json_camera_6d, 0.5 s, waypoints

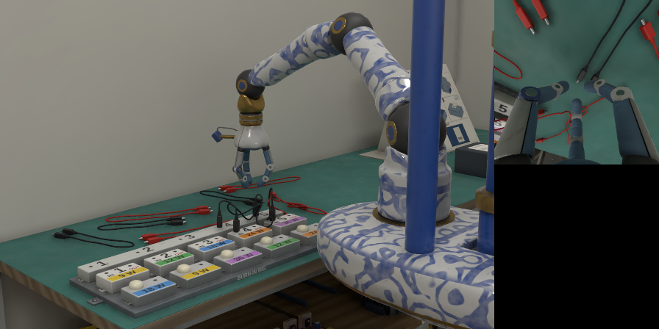R 11 43 2018, 1 97 23, 68 -18 71, 28, tips 0 -22 147, 19 11 146, -19 11 146. Base. Camera 599, -2 -97 -24
{"arm": {"position": [0.011, 0.043, 2.018], "rotation": [-0.735, -0.150, 0.661, 0.678, -0.179, 0.713], "gripper": 0.028, "thumb": [0.000, -0.022, 0.147], "index": [0.019, 0.011, 0.146], "middle": [-0.019, 0.011, 0.146]}, "base": [0.000, 0.000, 0.000]}

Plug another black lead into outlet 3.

{"arm": {"position": [0.013, 0.060, 2.037], "rotation": [-0.699, -0.167, 0.696, 0.715, -0.176, 0.676], "gripper": 0.029, "thumb": [0.000, -0.022, 0.147], "index": [0.020, 0.012, 0.147], "middle": [-0.020, 0.011, 0.147]}, "base": [0.000, 0.000, 0.000]}
